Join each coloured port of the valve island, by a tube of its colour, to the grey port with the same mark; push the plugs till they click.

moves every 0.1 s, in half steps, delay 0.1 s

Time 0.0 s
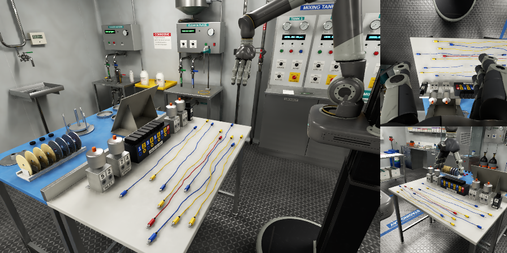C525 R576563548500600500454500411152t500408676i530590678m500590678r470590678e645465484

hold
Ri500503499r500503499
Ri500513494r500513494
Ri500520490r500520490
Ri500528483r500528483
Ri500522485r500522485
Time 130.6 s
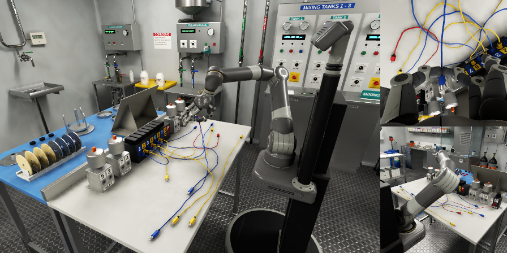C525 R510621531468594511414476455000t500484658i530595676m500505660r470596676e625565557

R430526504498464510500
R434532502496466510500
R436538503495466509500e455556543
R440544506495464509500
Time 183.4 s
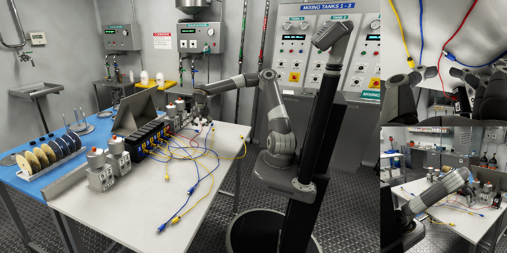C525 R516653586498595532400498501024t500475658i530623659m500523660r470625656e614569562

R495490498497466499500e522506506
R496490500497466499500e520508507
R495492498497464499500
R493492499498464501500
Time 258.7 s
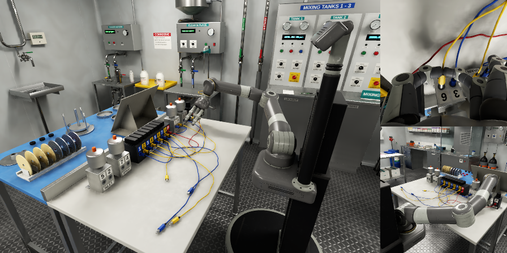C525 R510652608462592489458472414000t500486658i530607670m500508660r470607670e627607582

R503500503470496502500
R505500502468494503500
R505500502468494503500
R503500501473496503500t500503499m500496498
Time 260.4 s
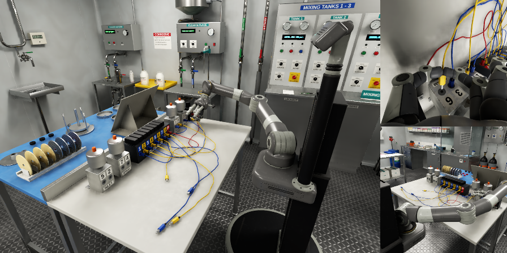C525 R508653608465578448466438429000t500486658i530606670m500508660r470607670e609614584

R476504506t500503498i500499501m500495497r500498501
R485500506502500499500t500504498i500496503m500494497r500496503
R487500505i500493504m500493496r500494504
R490500507i500494503m500492496r500493504
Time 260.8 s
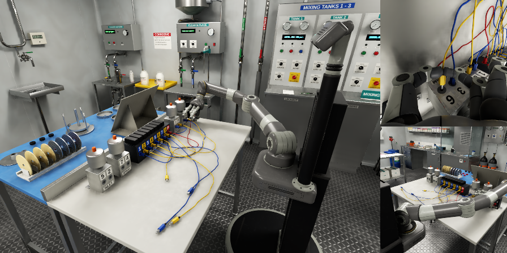C525 R503654609469579447465438429000t500487658i530606671m500508660r470605671e598613582

R492498506t500505497i500495502m500492495r500494503
Ri500495502r500495502
Ri500496502r500496502
Ri500497502
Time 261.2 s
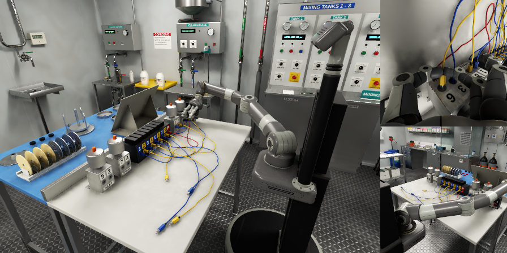C525 R501654610469579447465438430000t500487658i530598674m500508660r470598675e595613581

hold
hold
R498498505504504505500
R497494508507510510500
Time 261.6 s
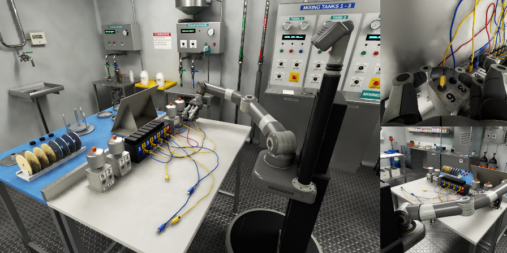C525 R501654610468579447465438430000t500487658i530596676m500508660r470595676e595613581

R498492510507512512500e553516512
R498492510507514512500
R497490512507514512500
R497488512507514512500
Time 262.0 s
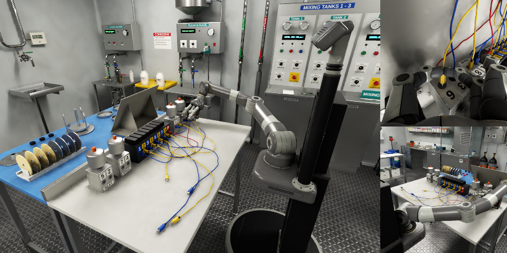C525 R500654611458578454463439430000t500487658i530595676m500509661r470595676e607616584

R492492512
R489496511502502504500
R485498511
R481496512
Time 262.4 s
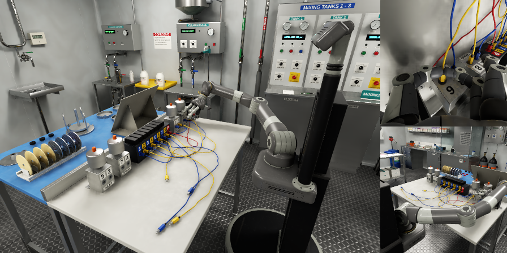C525 R500653612451577459461438432000t500486658i530595676m500509661r470595676e612618585

hold
hold
hold
hold
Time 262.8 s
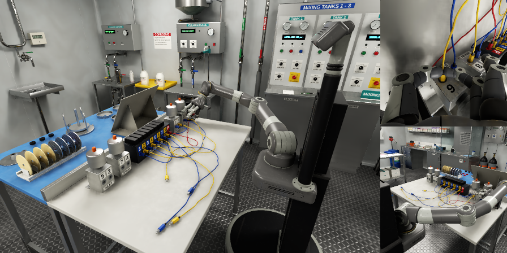C525 R499652613451577459461438432000t500486658i530595676m500509661r470595676e611618585

R493500503
R498500501t500502498i500507496m500496497r500507496
R499500498t500494499i500520488m500506498r500517491
R500498500t500489501i500521487m500513500r500522486
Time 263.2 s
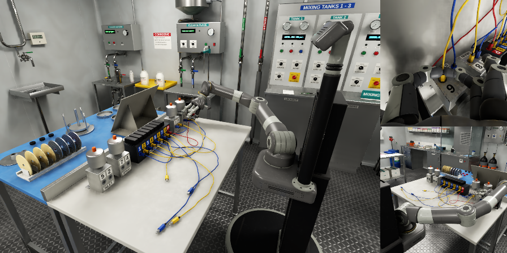C525 R499652613451577459461439431000t500486658i530599675m500509660r470599674e612618585

R506488504t500489501i500519487m500514500r500520486
R516476506t500490501i500513489r500514489
R525456498t500492500m500504500r500509493
R530438479501498502500t500494500i500505496e531474496
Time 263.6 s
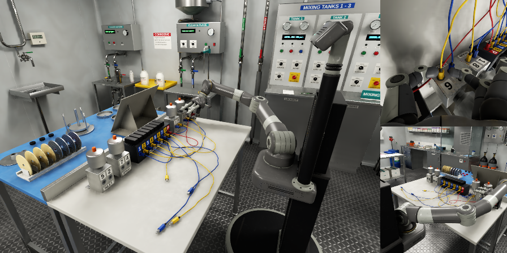C525 R500649613451577459462439431023t500476658i530621659m500522660r470622659e613616584

R527434447503492503500i500502499e542476495
R518442420505486502500t500501500i500501500e541476494
R512454406508480503500t500503500e534480494
R510464400510476504500e526486495
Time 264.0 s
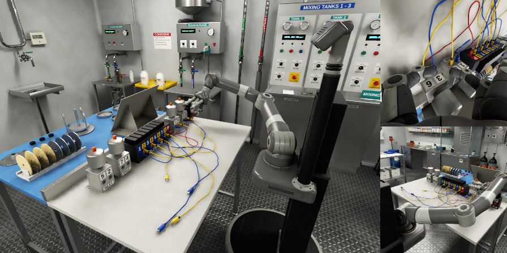C525 R506635600452577459468441426027t500472658i530625656m500523660r470625657e621611583

R506470397510472504500e517486495
R503476394510470504500e509488496
R503482394511470506500e506492498
R503486394509470507500e501492497
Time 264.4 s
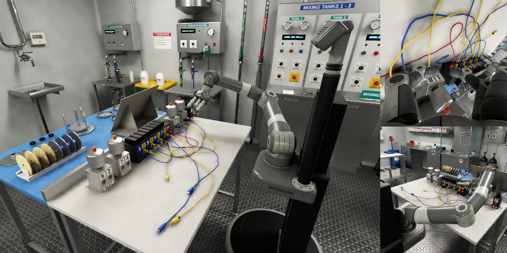C525 R507629577458580457487447416024t500475658i530625657m500523660r470625657e626607582

R501488395509470507500e493492499
R500490393511468506500e487492499
R500494393511470506500e482492499
R500496393510470504500e478492499
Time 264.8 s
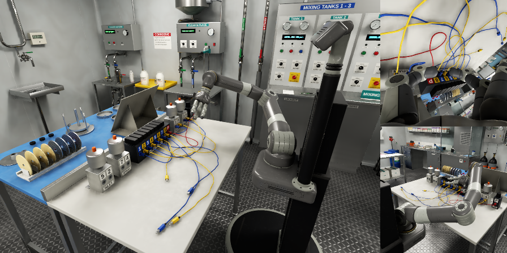C525 R508627553464582455509456411024t500475658i530625657m500523660r470625657e625605582

R500496393510470504500e469490498
R498500394511470506500e464490498
R498502394511470506500e460490498
R498504394511470506500e455488495
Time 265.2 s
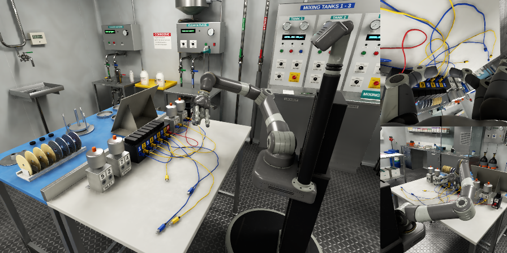C525 R508627529471585456531465412024t500475658i530625657m500523660r470625657e619603581

R498504394511470506500e451486493
R498506394511470506500e446484490
R498510394511472506500e440484486
R498512394511472506500e436482482
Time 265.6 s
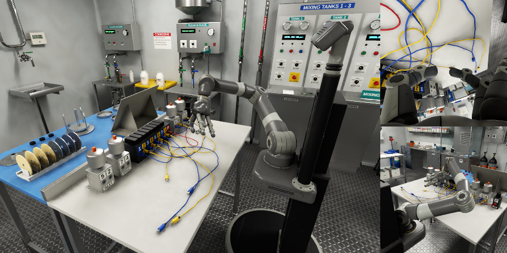C525 R507629505477588459552475418024t500475658i530625657m500523660r470625657e607599579

R498514394509470507500e432482479
R499516396509470507500e427480472
R499520396511470506500e423480468
R497522397511472506500e420480460
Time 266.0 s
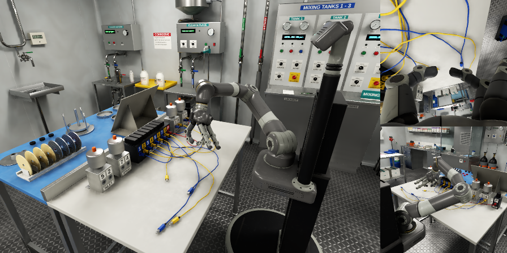C525 R507632482482591462571485431024t500475658i530625657m500523660r470625657e592594574

R497526397511472506500e422480455
R498530399509474505500e422482450
R498538403507480506500e427490451
R498546409506484504500e431496451
